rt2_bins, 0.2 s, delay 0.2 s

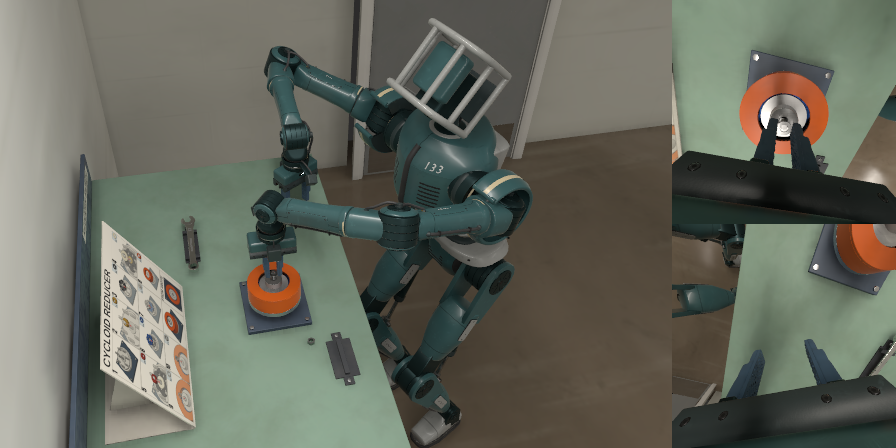R 358 -187 161, 0 0 -100, 98 18 0, 54. L 518 -29 125, 0 0 -100, -94 34 0, 19. Base. Camera 1072 1039 1408, -41 -60 -68, -84 55 3

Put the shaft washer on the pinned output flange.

0 128 128 128 128 128 128 129 128 128 124 128 128 128 254 128 128 128
